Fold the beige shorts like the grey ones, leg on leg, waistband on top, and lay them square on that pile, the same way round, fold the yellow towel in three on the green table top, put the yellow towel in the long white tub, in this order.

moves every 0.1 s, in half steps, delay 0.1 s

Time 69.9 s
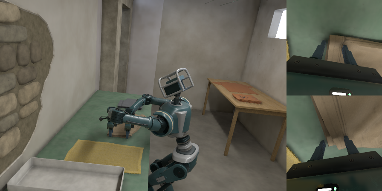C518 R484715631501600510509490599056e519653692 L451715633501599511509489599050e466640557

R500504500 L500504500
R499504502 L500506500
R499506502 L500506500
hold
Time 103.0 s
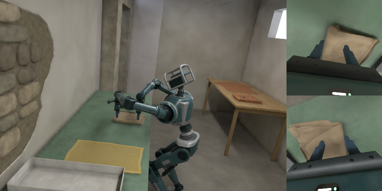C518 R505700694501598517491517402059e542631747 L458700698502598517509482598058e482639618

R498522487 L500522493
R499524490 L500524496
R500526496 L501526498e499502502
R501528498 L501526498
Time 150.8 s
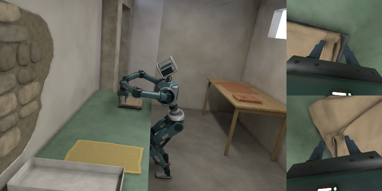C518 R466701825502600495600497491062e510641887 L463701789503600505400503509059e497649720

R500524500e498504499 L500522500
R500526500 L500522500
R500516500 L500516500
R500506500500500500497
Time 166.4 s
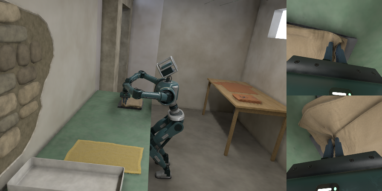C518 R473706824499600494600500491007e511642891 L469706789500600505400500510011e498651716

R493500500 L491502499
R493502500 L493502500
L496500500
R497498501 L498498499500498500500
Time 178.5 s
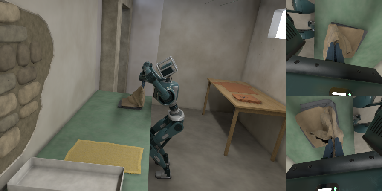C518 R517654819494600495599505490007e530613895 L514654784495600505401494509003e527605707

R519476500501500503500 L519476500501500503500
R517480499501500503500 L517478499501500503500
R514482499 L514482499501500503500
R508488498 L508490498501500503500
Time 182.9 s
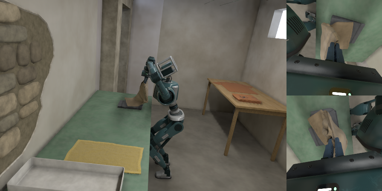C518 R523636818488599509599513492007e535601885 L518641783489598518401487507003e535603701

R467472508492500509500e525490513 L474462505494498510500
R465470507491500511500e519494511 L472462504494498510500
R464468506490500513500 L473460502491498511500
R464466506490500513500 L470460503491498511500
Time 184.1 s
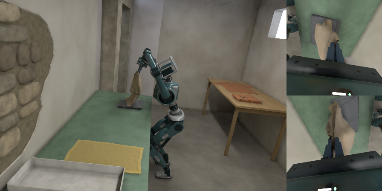C518 R499613822467594498594532489007e539599885 L498614786469595508405468507003e535594717

R465454504501500510500e518478474 L463454503501500510500
R466454503501500510500e511482474 L461456502501498510500
R464456502501500510500e503488472 L461458502499498509500
R464460502501500510500 L461460502499500509500
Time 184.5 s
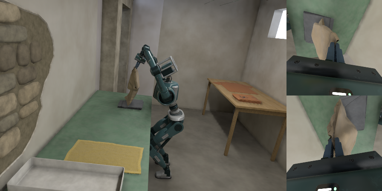C518 R492604823462592499592538489007e541595879 L490604787463592509408462506003e535593723

R466462503501500510500 L461462502501500510500
R466464503500502507500 L463464503501500510500
R464468502500502507500 L463470503499500509500
R463472503500500507500 L463472503500500507500
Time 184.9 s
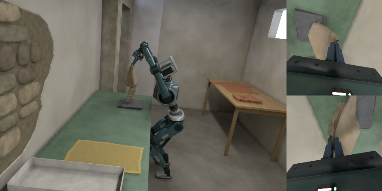C518 R484595823457590499590543489007e540593872 L481595787457590509410457506003e534592730

R466476503500500507500 L463476503501498505500
R466478503500500507500 L466478503500498507500
R467482501 L466480503
R468484502500500504500 L468484502500500504500
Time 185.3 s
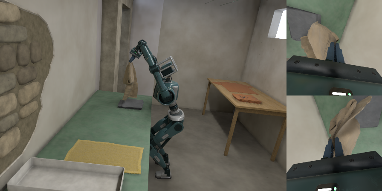C518 R476590824452588500587547489007e539593866 L473590788453588509412453505003e533592738

R470486503 L468488502500500504500
R476488502501500503500 L474488501
R486492501 L486492501501500503500
hold
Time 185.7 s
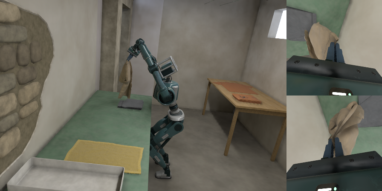C518 R470588825451587500587549489007e537593860 L467587788451587509413451505003e531593746

hold
hold
hold
hold
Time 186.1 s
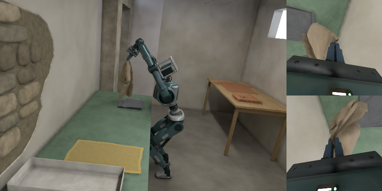C518 R469587825451587500586549489007e536593859 L466587789451586509414450505003e531593746

hold
hold
hold
hold
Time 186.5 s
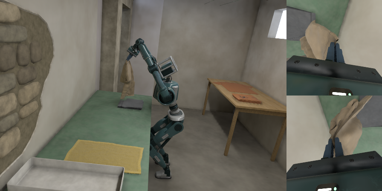C518 R470587825450587500586549489007e536593859 L466587789451586509414450505003e531593746

hold
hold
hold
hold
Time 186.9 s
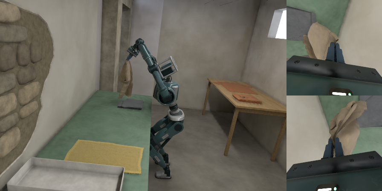C518 R470587825450587500586549489007e536593859 L466587789451586509414450505003e531593746

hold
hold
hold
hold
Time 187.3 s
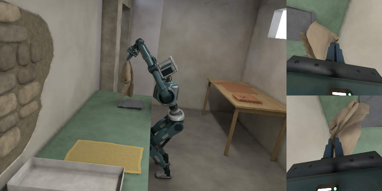C518 R470587825450587500586549489007e536593859 L466587789451586509414450505003e531593746

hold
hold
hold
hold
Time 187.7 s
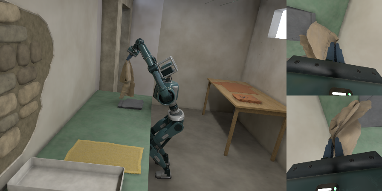C518 R470587825450587500586549489007e536593859 L466587789451586509414450505003e531593746

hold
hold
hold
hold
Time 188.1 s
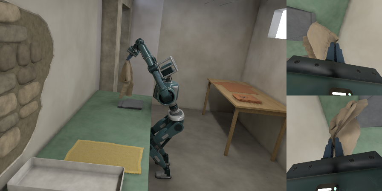C518 R469587825450587500586549489007e536593859 L466587789451586509414450505003e531593746

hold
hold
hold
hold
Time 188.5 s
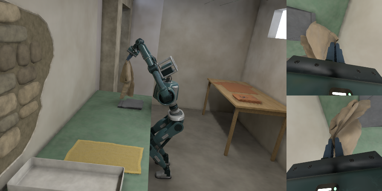C518 R470587825450587500586549489007e536593859 L466587789451586509414450505003e531593746

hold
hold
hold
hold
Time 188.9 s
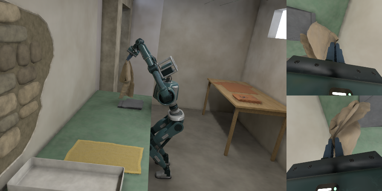C518 R470587825450587500586549489007e536593859 L466587789451586509414450505003e531593746

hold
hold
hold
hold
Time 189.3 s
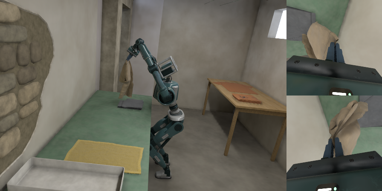C518 R469587825450587500586549489007e536593859 L466587789451586509414450505003e531593746

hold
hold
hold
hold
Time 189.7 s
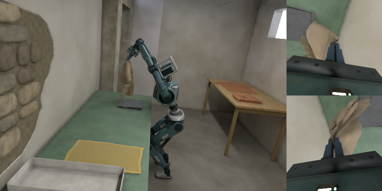C518 R470587825450587500586549489007e536593859 L466587789451586509414450505003e531593746

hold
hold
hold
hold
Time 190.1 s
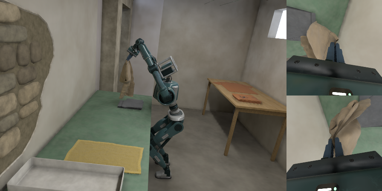C518 R470587825450587500586549489007e536593859 L466587789451586509414450505003e531593746

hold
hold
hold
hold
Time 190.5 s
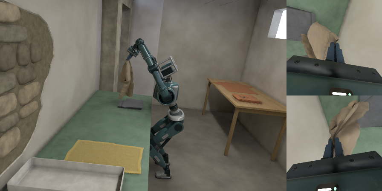C518 R470587825450587500586549489007e536593859 L466587789451586509414450505003e531593746

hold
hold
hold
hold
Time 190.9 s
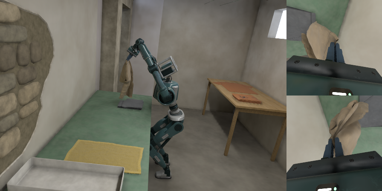C518 R470587825450587500586549489007e536593859 L466587789451586509414450505003e531593746

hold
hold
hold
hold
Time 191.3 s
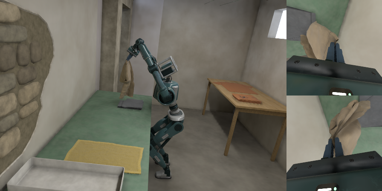C518 R470587825450587500586549489007e536593859 L466587789451586509414450505003e531593746

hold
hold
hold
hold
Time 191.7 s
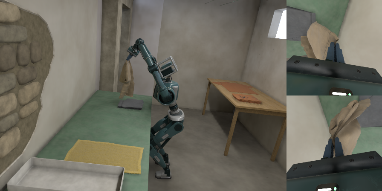C518 R470587825450587500586549489007e536593859 L466587789451586509414450505003e531593746

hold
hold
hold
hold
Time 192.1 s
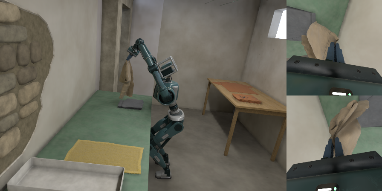C518 R470587825450587500586549489007e536593859 L466587789451586509414450505003e531593746

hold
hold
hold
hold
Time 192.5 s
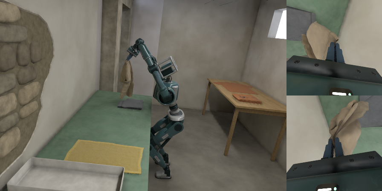C518 R470587825450587500586549489007e536593859 L466587789451586509414450505003e531593746

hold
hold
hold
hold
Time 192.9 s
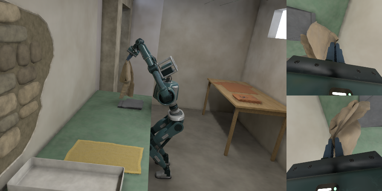C518 R470587825450587500586549489007e536593859 L466587789451586509414450505003e531593746

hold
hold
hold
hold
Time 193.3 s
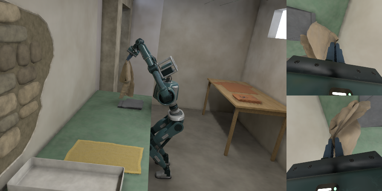C518 R470587825450587500586549489007e536593859 L466587789451586509414450505003e531593746

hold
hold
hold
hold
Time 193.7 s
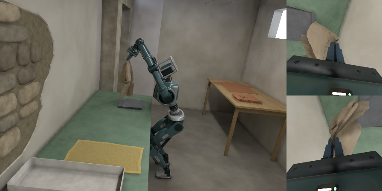C518 R470587825450587500586549489007e536593859 L466587789451586509414450505003e531593746

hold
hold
R496496502500500507500 L496496502501500505500
R493494503500500512500 L492494505501500510500
R491492507501502514500 L489492507501500514500
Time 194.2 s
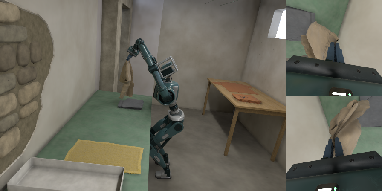C518 R469587825449586500585551489007e537593860 L466587789450586509414449505003e531593746

R487490506501502517500 L486492508501500517500
R487490506501500517500 L485490510501498517500
R487490506501500517500 L486490508502498515500
R489490507500500516500 L488492509501500514500
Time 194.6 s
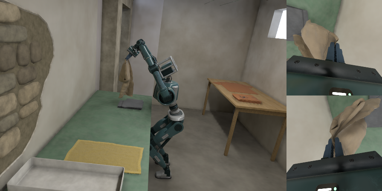C518 R467586826440580501579560489007e538593865 L463585790440580510420440504003e532592743

R491492504500500512500 L488494504502500513500
R495496501500500507500 L493496503
hold
hold
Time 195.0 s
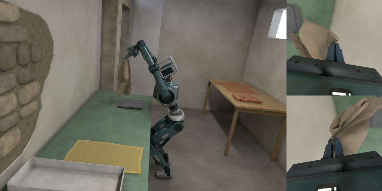C518 R464584827433574502574567490007e539593868 L461584792434574511426433503003e532592741

hold
hold
L500500500499500502500
B499497500
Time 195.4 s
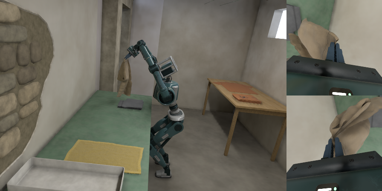C518 R464584827433574502574567490007e539593868 L461584792434574511425433503003e532592741

B499490500
B498481500
B498476500
B498475500
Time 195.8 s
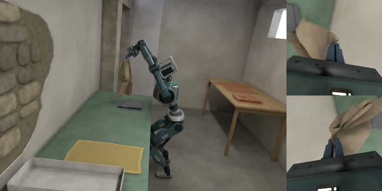C518 R465584830433574502574567490007e539593872 L462584795434574511426433503003e533592744

B499479500
B499486500
hold
hold
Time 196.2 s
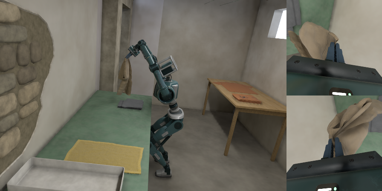C518 R466584840433574502574567489007e541593881 L463584805434574510426433504003e534592753

hold
hold
hold
R502498501
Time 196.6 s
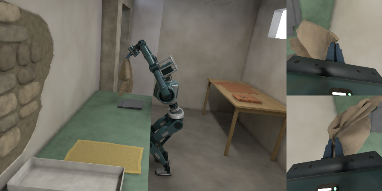C518 R466584840433574502574567490007e541593881 L463584805434574510426433503003e534592753

hold
hold
R500500500
hold
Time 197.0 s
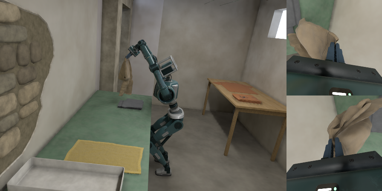C518 R466584840433574502574567490007e541593881 L463584805434574510426433503003e534592753

hold
R496498507 L494500506
R489498514 L490500513
R483500520 L484502519
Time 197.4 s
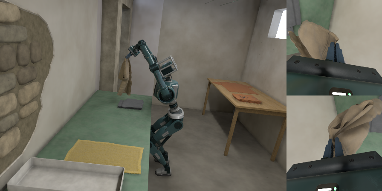C518 R466584840433574502574567490007e541593881 L463584805434574510426433503003e534592754

R483502520 L483502520501500503500
R483502520501500503500 L483502520
R482502522 L482502522
R479504523501500503500 L480506521499500502500
